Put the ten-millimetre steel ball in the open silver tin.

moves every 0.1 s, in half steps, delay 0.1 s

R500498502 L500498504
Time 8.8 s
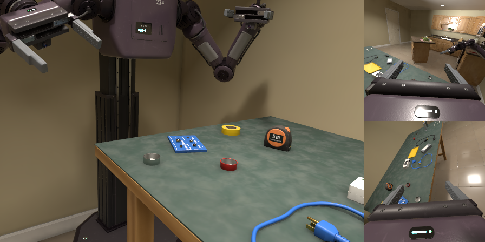C515 R454509384579550463443536426110e360504465 L550475475458507409409496542110e554525581

R505502509500500502500
R513508523499498506500
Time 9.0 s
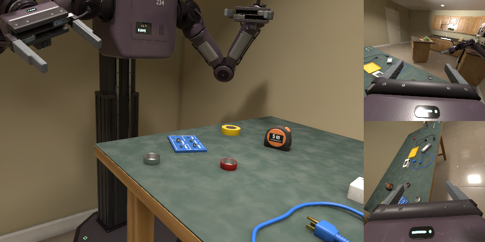C515 R455509385578551464442536426110e360503465 L550475475458507409409496542110e555525581

R525520541499496510500
R542532561500496516500
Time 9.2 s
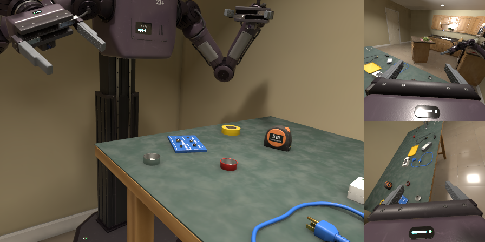C515 R457511389577553465442534425110e360503465 L550475475458507409409496542110e555525581

R551540574501494522500
R556544582501492524500
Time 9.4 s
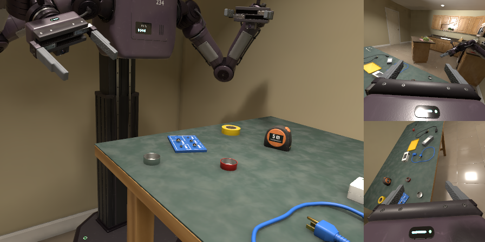C515 R463516396573559466441529424110e360502464 L550475476458507409409496542110e555525581

R557548584499492524500
R558548581499494524496 L498500502
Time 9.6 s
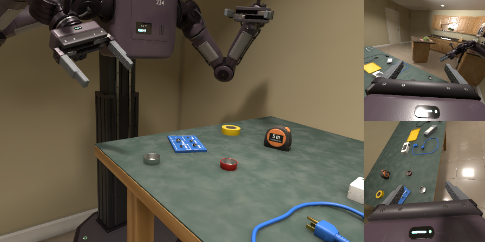C515 R471523408567568468441522422106e360498460 L550475475458507409409496542110e555525581

R554546576501494522500e515420424
R549542569500494520500e528408414
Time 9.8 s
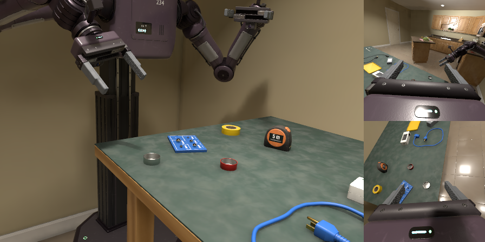C515 R476527414563572469441518421106e361490452 L550475475458507409409496542110e554525581

R544540563500494518491e545388408
R537536552500494516500
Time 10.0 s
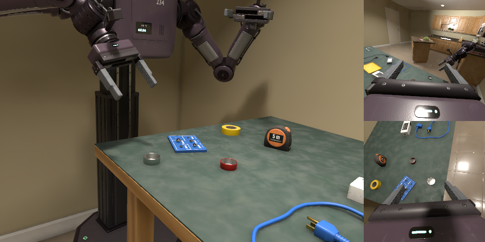C515 R481531420558576471441514420097e366478441 L550475475458507409409496542110e554525581

R530536547500496516500
R532534546500496514491
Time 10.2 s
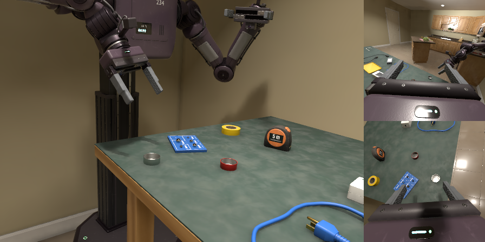C515 R485535425553580471441510420097e376460433 L549475475458507409409496542110e554525581

R536540548500494516500e636404441
R543548553500494518500e661436448
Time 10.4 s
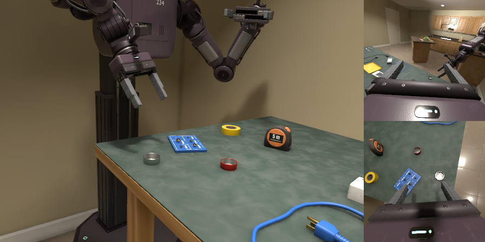C515 R488540430549583472442506418088e391449426 L550475476458507409409496542110e554525581

R545552555502494518491
R540546547502494516500
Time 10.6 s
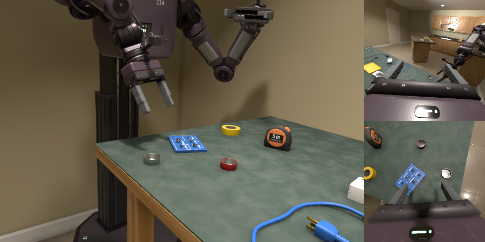C515 R494546436543586473444503417079e410444422 L550475475458507409409496542110e554526581

R529536537499494512491
R517524524
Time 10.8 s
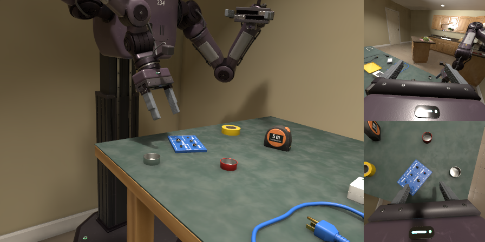C515 R498551440539588474445500416070e423443421 L550475476458507409409496542110e554526581

R510514515
hold
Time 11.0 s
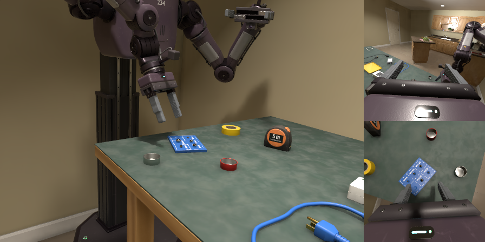C515 R499552442539589474446499416070e427443421 L550475476458507409409496542110e554526581

hold
hold
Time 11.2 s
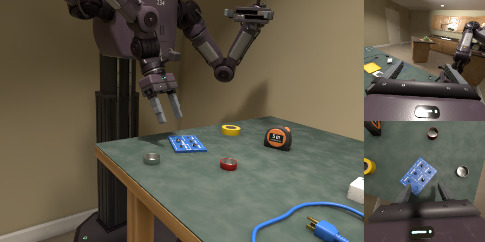C515 R499553442539588474446500416070e427443421 L550475476458507409409496542110e554526581

hold
hold
hold
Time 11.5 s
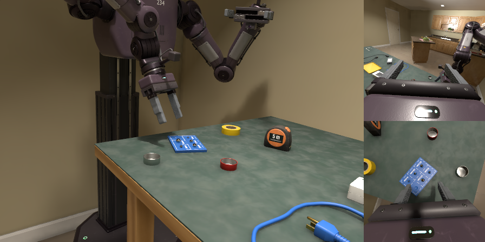C515 R499553442539588474446500416070e427443421 L550475476458507409409496542110e554526581

R496498500
hold
hold
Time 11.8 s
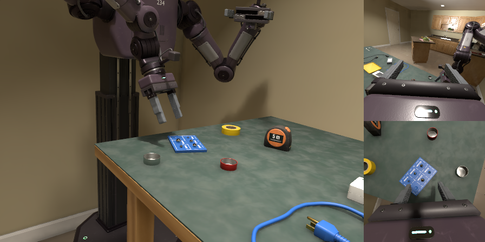C515 R499552442539588474446500416070e427443421 L550475476458507409409496542110e554526581

R506504501500498500490
R518512502500496500481
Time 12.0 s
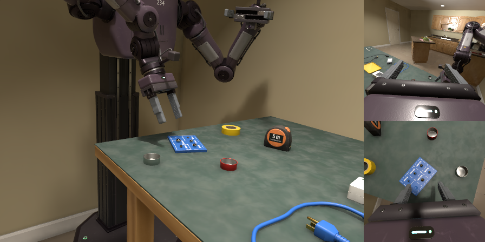C515 R500553442539588475446500416070e428444421 L550475476458507409409496542110e554526581

R534524502500494500500
R542526501502492498471
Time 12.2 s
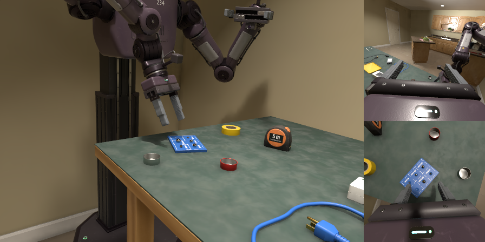C515 R503555441540588476448500415066e432445421 L550475476458507409409496542110e554526581

R528516501
hold
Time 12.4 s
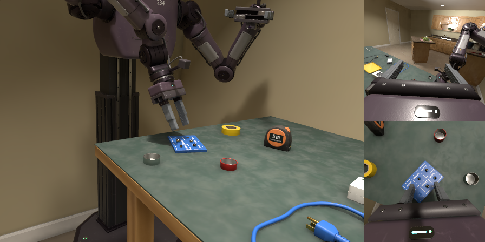C515 R507558441541588477450501413041e434447420 L550475476458507409409496542110e554526581

hold
hold
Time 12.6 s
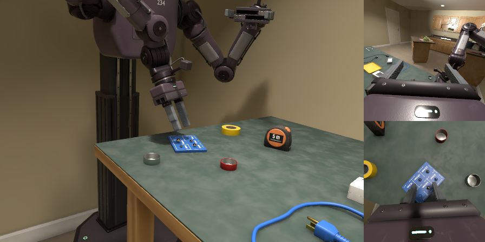C515 R507558441541588477450501413041e434447420 L550475476458507409409496542110e554526581

hold
hold
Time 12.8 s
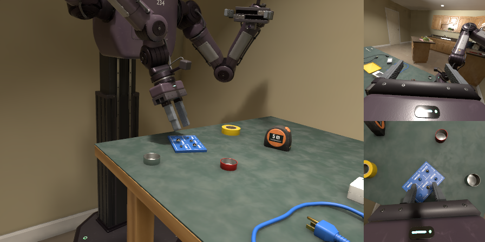C515 R507558441541588477450501413041e434447420 L550475476458507409409496542110e554526581

R500502500
R500502500
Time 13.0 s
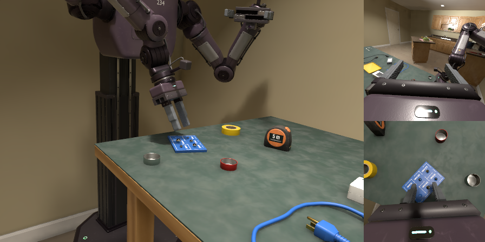C515 R507558441541588477450501413041e434447420 L550475476458507409409496542110e554526581

hold
hold
hold
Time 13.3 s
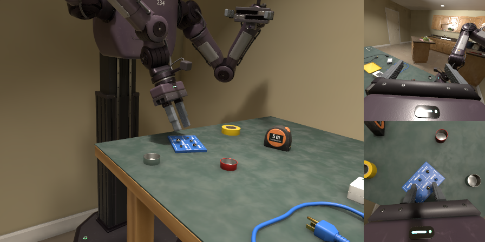C515 R507558441541588477450501413041e434447420 L550475476458507409409496542110e554526581

R498498500 L498502500
Re492506499 L498508500e502508498
Re490510501 L496514502e502516498
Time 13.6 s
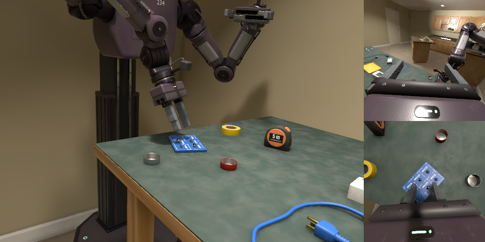C515 R507558441541588477450501413041e434448420 L550476476458507409409496542110e554526581

Re490510503 L496520502e502522498
R498496500e488510503 L498526500e502526498
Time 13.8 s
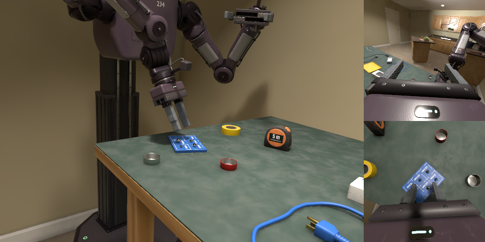C515 R507558441541588477450501413041e433449421 L550478476458507409409496542110e554529581

Re487514506 L498530500e502532498
Re485514506 L498534502e504536498
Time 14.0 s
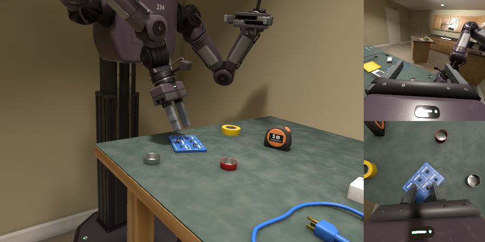C515 R507558441541588477450501413041e431450421 L550482476458507409409496542110e554532581

Re483516508 L496536502e504538498
Re483518508 L496538500e502538498
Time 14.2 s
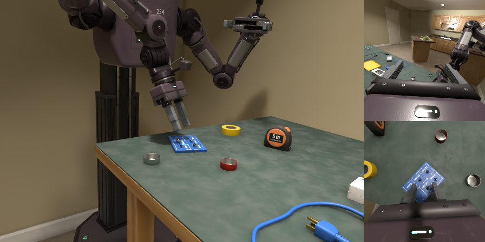C515 R507558441541588477450501413041e429452422 L550487476458507409409496542110e554537581

Re483520508 L498538500e502538500
Re483520508 L498538500e502540500
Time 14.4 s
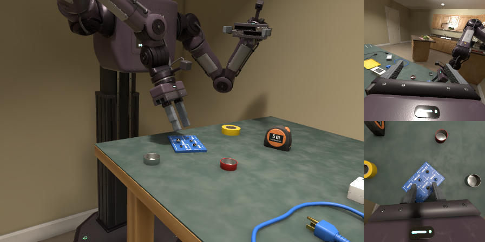C515 R507558441541588477450501413041e427454423 L550490476458507409409496542110e554541581

Re485520508 L498538502e502538498
Re485520508 L496534502e502536498
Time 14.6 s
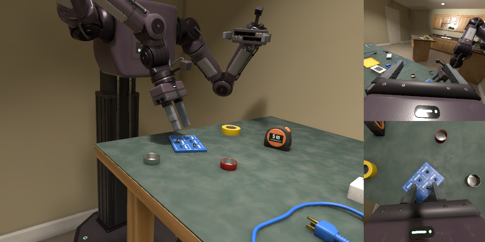C515 R507558441541588477450501413041e425456424 L550495476458507409409496542110e554546581

Re487518508 L496530500e502532498
R498500500e491516505 L498524500e502526498
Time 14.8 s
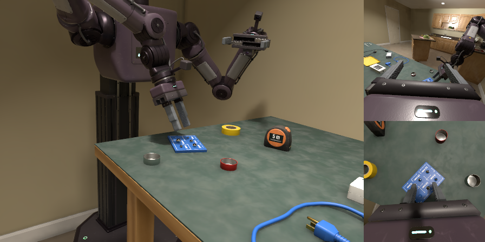C515 R507558441541588477450501413041e423458425 L550498476458507409409496542110e554549581

Re493514505 L498520500e502520500
L498514502e500514500
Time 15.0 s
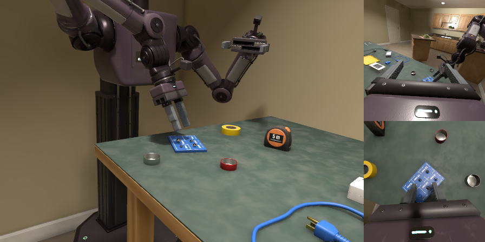C515 R507558441541588477450501413041e422459426 L550501476458507409409496542110e555552581

R498502502 L496508502e500508500
R498500502
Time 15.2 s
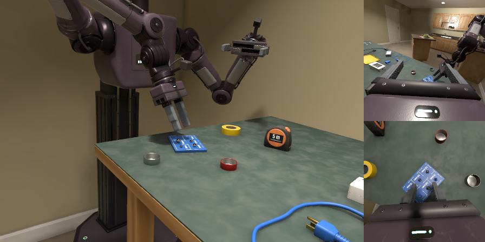C515 R507558441541588477450501413041e422460426 L550502476458507409409496542110e554553581

hold
hold
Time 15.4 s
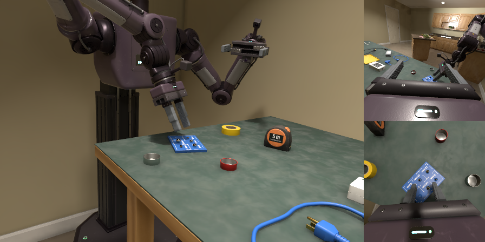C515 R507558441541588477450501413041e422460426 L550503476458507409409496542110e554553581

L498500500
hold
R502502502500496500494
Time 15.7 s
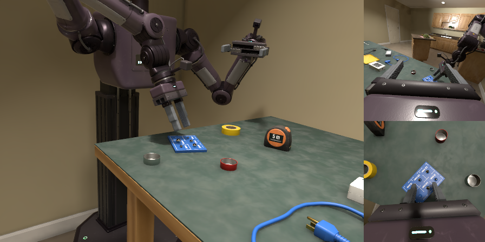C515 R507558441541588477450501413041e422460426 L550503476458507409409496542110e554553581

R512510503498488498500
R521516504498484496487
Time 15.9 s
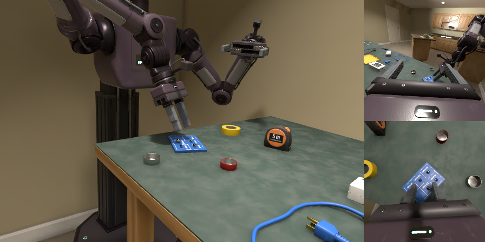C515 R509559441542588478454500411037e423460425 L550503476458507409409496542110e554553581

R523516503498484496500
R519510504498486496494
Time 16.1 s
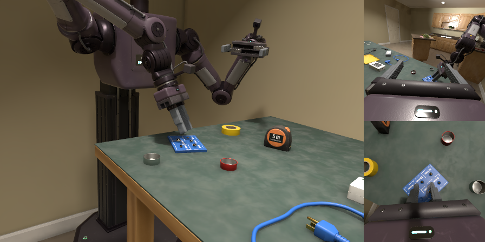C515 R512561442545587480459500409028e424462425 L550503476458507409409496542110e554553581

R511506505498490498500
R506504503500494498500
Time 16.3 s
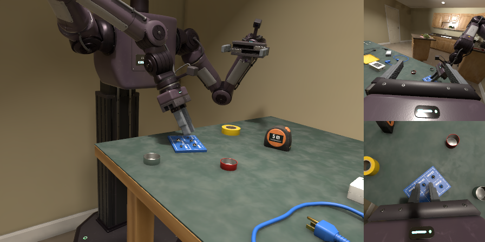C515 R513562442546587481463500407022e425462424 L550503476458507409409496542110e554553581

hold
hold
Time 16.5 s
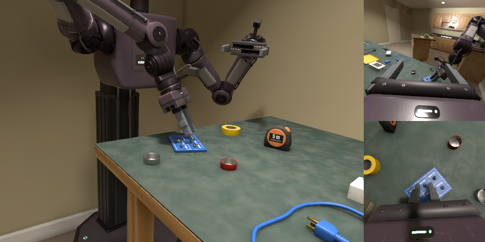C515 R514562442547587482464500407022e425463424 L550503476458507409409496542110e554553581

R500506498
R504514498
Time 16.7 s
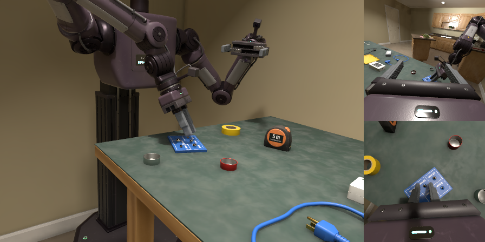C515 R514563442547587482464500407022e425463424 L550503476458507409409496542110e554553581

R506516499
R504514500
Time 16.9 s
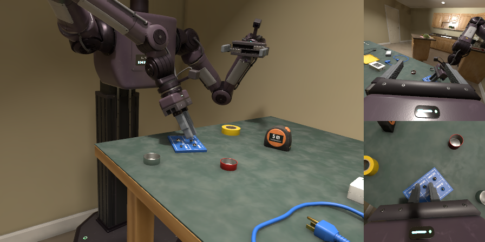C515 R515565442547587482464500407022e427464424 L550503476458507409409496542110e554553581

R504510500
R502506500
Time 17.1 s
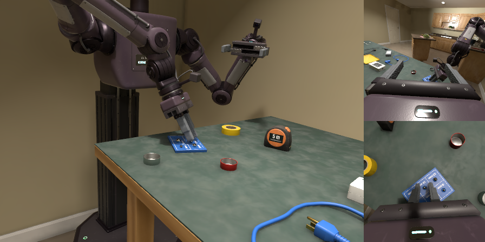C515 R515566441547587482464500407022e428465423 L550503476458507409409496542110e554553581

hold
R498500500
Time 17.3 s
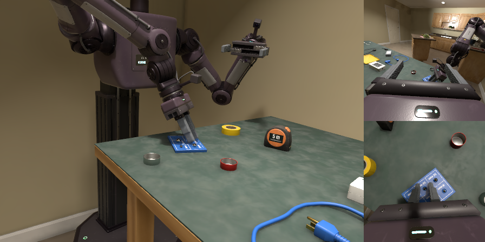C515 R516567441547587482464500407022e428465423 L550503476458507409409496542110e554553581

R498500500500500500478
hold
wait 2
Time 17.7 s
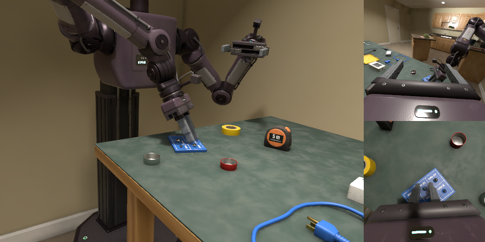C515 R516567441547587482464500407014e428465423 L550503476458507409409496542110e554553581

hold
hold
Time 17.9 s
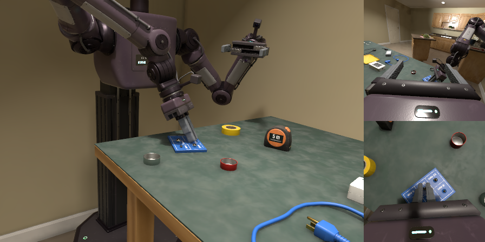C515 R516567441546587482464500407008e428465423 L550503476458507409409496542110e554553581

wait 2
R498484500
R496468499500502500500
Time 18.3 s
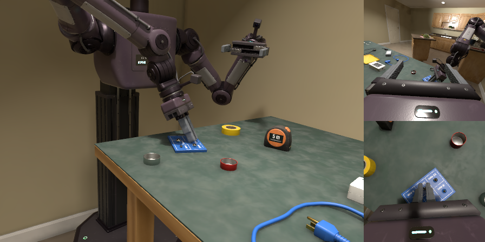C515 R515566441546587482464500407008e428464424 L550503476458507409409496542110e554553581

R480452482500510500500
R461446462500518500500e440488505
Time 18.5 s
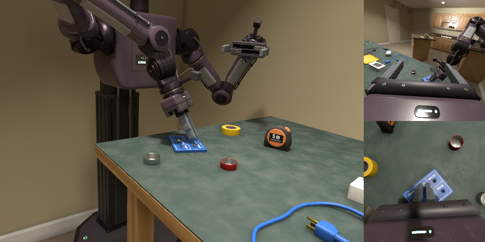C515 R515562441546587482463500407008e424462425 L550503476458507409409496542110e554553581

R441460443500524500500e424502503
R426482426500528502500e420514502
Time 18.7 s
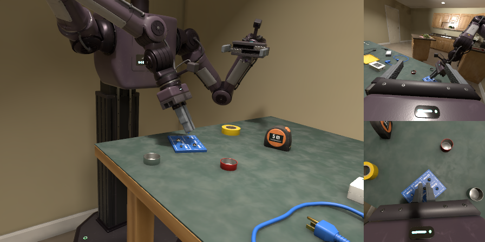C515 R508556434544587477453500412008e415462425 L550503476458507409409496542110e554553581

R422496419500530502500e420524502
R424502421500530502500e424530503
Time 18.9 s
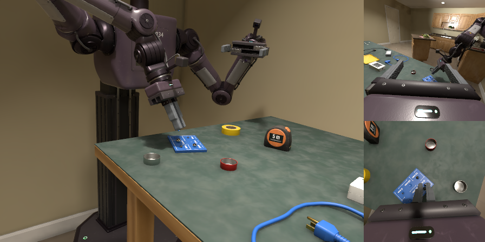C515 R499555425541587472443500418008e405465425 L550503476458507409409496542110e554553581

R433506432500524502500
R445510446500516502500
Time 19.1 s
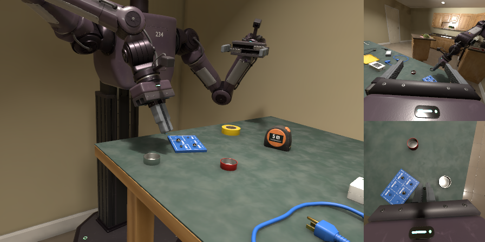C515 R493556418538587470437501422008e397468426 L550503475458507409409496542110e554553581

R461512464
R477510479498504500500
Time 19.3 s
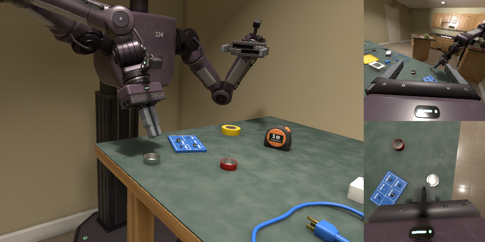C515 R488557413536588468433500425008e392471427 L550503475458507409409496542110e554553581

R489508489
R493506495
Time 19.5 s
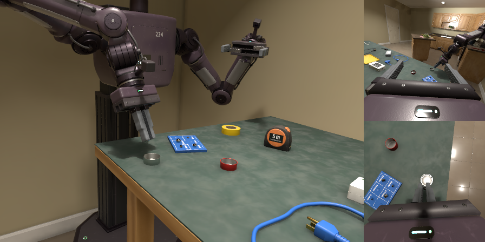C515 R486558411536587467433500426008e391472427 L550503475458507409409496542110e554553581

R496504497
R496500499
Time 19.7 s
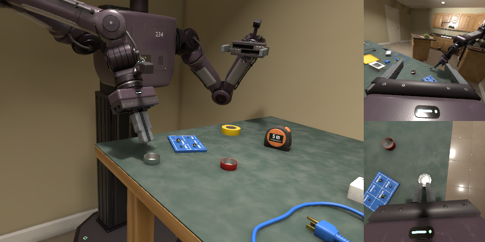C515 R486559410536587467433500426008e391473427 L550503475458507409409496542110e554553581

hold
hold
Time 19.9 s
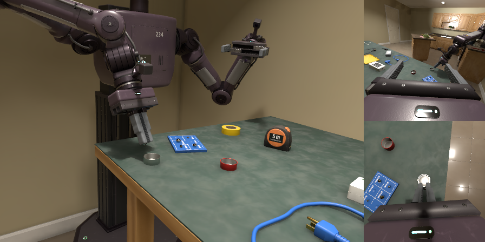C515 R485559410536587467432500426008e390473427 L550503475458507409409496542110e554553581

hold
hold
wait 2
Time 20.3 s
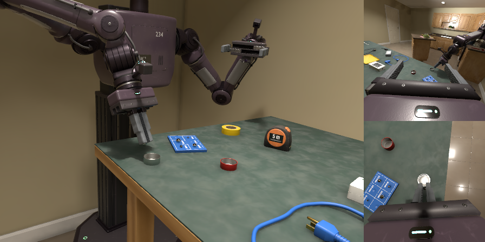C515 R485559410536587467433500426008e390473427 L550503475458507409409496542110e554553581

R500500504
hold
hold
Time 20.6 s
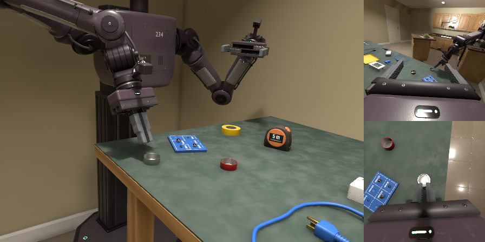C515 R485559410536587467433500426008e391473427 L550503475458507409409496542110e554553581

hold
R505504495
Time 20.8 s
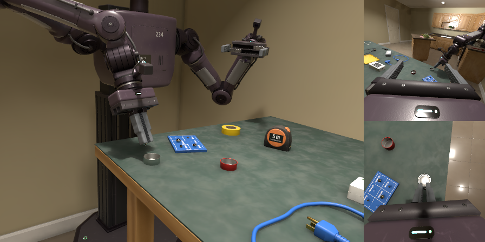C515 R486559410536587467433500426008e391473427 L550503475458507409409496542110e554553581

R513510488
R516516484
